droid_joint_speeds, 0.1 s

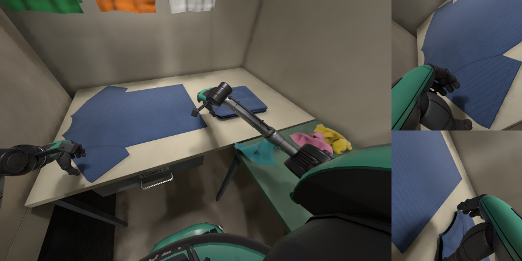R joints 33 40 -28 106 15 -71 13, 586 -272 946, 25 -36 -90, 95 25 16, 96, tips 15 -12 123, 21 106 124, 4 106 125, -13 107 122, -28 104 102. L joints 8 26 1 125 22 -88 15, 462 268 921, 1 0 -100, -100 -1 -1, 58, tips 15 -10 125, 21 -83 125, 4 -83 125, -12 -83 122, -27 -85 109. Torso joints 290. Base. Head -20 43. Camera 111 -29 1345, 63 -25 -73, -34 -94 3

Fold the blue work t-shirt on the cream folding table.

[0.07, -0.22, 0.21, -0.16, 0.51, -0.40, 0.49, 0.00, 0.000, 0.000, 0.000, 0.000, 0.000, 0.000, 0.000, 0.000, 0.000, 0.000, 0.000, 0.000, 0.000, 0.000, 0.000, -0.02, 0.00, 0.00, -0.01, -0.01, 0.02, 0.00, 0.40, 0.000, 0.000, 0.000, 0.000, 0.000, 0.000, 0.000, 0.000, 0.000, 0.000, 0.000, 0.000, 0.000, 0.000, 0.000, 0.007, 0.000, 0.000, 0.00, 0.00, 0.00]
